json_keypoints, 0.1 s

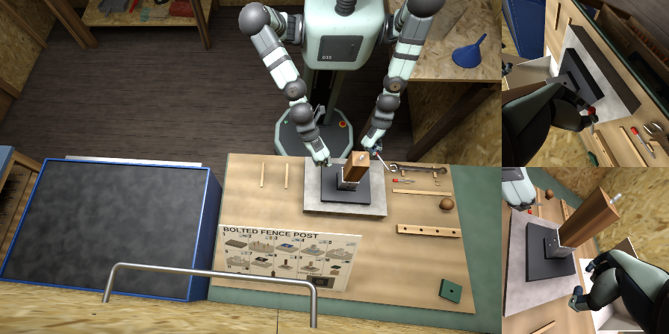R 543 -60 227, 0 0 -100, 77 64 0, 20, tips 14 17 90, 14 62 92, 5 36 62, -8 34 56. L 469 158 149, 37 52 -77, -49 81 31, 3, tips 13 -29 105, 13 -50 106, 5 -38 53, -8 -36 47. Base. Camera 957 -166 1136, -37 -12 -92, -10 99 -9
{"right": {"points": [542.7, -59.0, 347.0, 527.5, -72.4, 227.0, 558.0, -46.8, 226.9], "thumb": [13.7, 16.7, 90.5], "index": [14.0, 62.0, 91.5], "middle": [5.2, 36.2, 61.9], "ring": [-8.2, 34.0, 55.5]}, "left": {"points": [424.5, 95.5, 241.1, 463.2, 166.9, 152.1, 474.3, 148.5, 145.0], "thumb": [12.8, -28.7, 104.5], "index": [13.3, -49.8, 105.9], "middle": [5.4, -38.0, 52.6], "ring": [-8.3, -36.1, 47.0]}, "base": [0.0, 0.0, 0.000]}

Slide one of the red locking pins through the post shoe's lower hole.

{"right": {"points": [542.6, -59.2, 346.9, 527.5, -72.6, 227.0, 557.9, -47.0, 226.9], "thumb": [13.6, 16.4, 90.4], "index": [13.9, 62.1, 91.5], "middle": [5.2, 36.5, 61.5], "ring": [-8.2, 34.2, 55.0]}, "left": {"points": [406.5, 75.0, 250.8, 458.5, 139.5, 163.4, 465.8, 121.9, 157.1], "thumb": [13.9, -39.3, 101.4], "index": [14.7, -39.4, 102.8], "middle": [5.4, -38.0, 52.5], "ring": [-8.3, -35.3, 47.5]}, "base": [0.0, 0.1, 0.000]}
